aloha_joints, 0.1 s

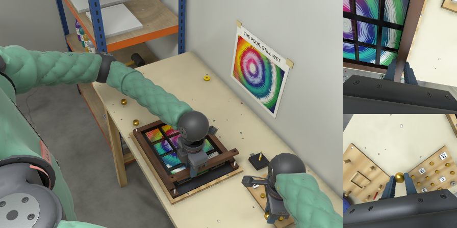R joints 90 57 -111 118 -101 71 -85, 653 -286 111, -1 0 -100, 55 83 0, 24. L joints 54 29 -77 120 60 -100 80, 559 -21 86, 0 0 -100, -8 -100 0, 21. Torso joints 781. Base. Camera 143 -590 1029, 37 61 -70, 85 -52 -1
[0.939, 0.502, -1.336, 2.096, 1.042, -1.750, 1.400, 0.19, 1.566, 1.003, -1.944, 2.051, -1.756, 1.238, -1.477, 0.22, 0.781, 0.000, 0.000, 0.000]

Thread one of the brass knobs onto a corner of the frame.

[0.931, 0.502, -1.341, 2.090, 1.029, -1.739, 1.396, 0.00, 1.566, 1.004, -1.944, 2.051, -1.756, 1.238, -1.478, 0.00, 0.781, 0.000, 0.000, 0.000]
